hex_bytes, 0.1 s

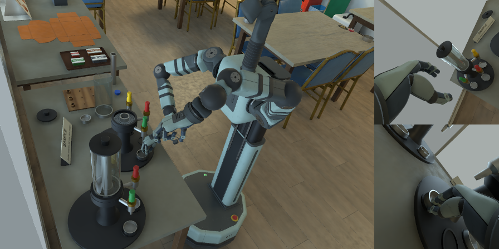R -24 1167 1055, -16 98 -10, -87 -19 -46, 0, tips 13 33 105, 21 44 106, 6 44 106, -9 36 47. L 50 653 656, 1 100 1, 99 -1 12, 55, tips 13 -5 104, 20 -73 105, 6 -73 106, -8 -34 55. Base. Camera 1939, 10 66 74, 99 -16 0

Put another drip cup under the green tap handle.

8057FD806800800800FFF8008008008008008008008008008008008008008008008008008004F9800800800800800800800800800800800800800800800
